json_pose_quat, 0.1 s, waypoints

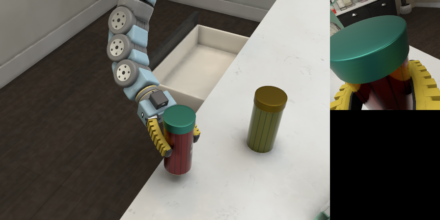R 503 -657 1043, 84 -45 -30, -47 -88 0, 61. Base. Camera 748 -1193 1677, -35 66 -67, 88 47 0
{"arm": {"position": [0.503, -0.657, 1.043], "rotation": [0.143, 0.782, -0.194, 0.575], "gripper": 0.061}, "base": [0.000, 0.000, 0.000]}

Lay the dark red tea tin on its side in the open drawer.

{"arm": {"position": [0.504, -0.657, 1.045], "rotation": [0.140, 0.783, -0.192, 0.575], "gripper": 0.052}}
